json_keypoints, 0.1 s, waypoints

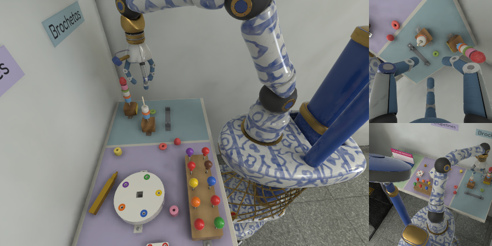R 520 -145 212, 1 0 -100, 36 -93 0, 55, tips 0 -35 146, 31 18 146, -31 18 146. Base. Camera 398 449 576, -5 -70 -71, -100 6 0
{"arm": {"points": [518.6, -145.0, 331.9, 506.4, -109.6, 211.9, 533.0, -179.7, 211.9], "thumb": [0.0, -35.2, 146.2], "index": [30.7, 17.6, 146.4], "middle": [-30.9, 18.2, 146.2]}, "base": [0.0, 0.0, 0.000]}

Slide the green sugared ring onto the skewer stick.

{"arm": {"points": [515.4, -185.1, 307.9, 504.0, -149.1, 188.0, 527.6, -220.5, 187.9], "thumb": [0.0, -35.3, 146.2], "index": [30.9, 17.8, 146.4], "middle": [-31.5, 18.8, 146.1]}, "base": [0.2, 0.1, 0.001]}
